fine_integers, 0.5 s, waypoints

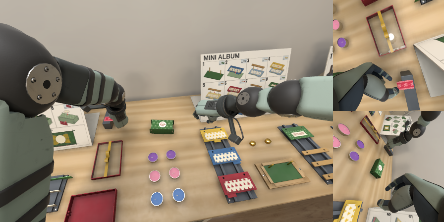R 467 -132 136, 32 -13 -94, 45 89 3, 16, tips 12 20 105, 13 60 106, 5 37 62, -8 34 55. L 527 222 69, 62 52 -59, 43 41 81, 12, tips 13 -22 104, 13 -56 105, 6 -37 62, -8 -34 56. Base. Head 0 46. Camera 134 -1 524, 69 0 -72, 0 -100 0
46746,-13240,13557,6575,27129,-762,1594,1215,1969,10479,1261,5954,10554,523,3690,6202,-821,3387,5524,52685,22211,6921,10046,22853,11348,1178,1271,-2218,10418,1256,-5642,10509,553,-3668,6239,-825,-3384,5565,0,0,0,4,8011

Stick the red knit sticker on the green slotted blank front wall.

46749,-13239,13557,6571,27127,-774,1612,1228,1955,10480,1252,5958,10551,516,3655,6175,-818,3381,5464,52818,23023,6142,10924,22183,11525,1217,1289,-2219,10423,1238,-5663,10506,463,-3660,6243,-827,-3367,5633,9,-4,0,4,8020
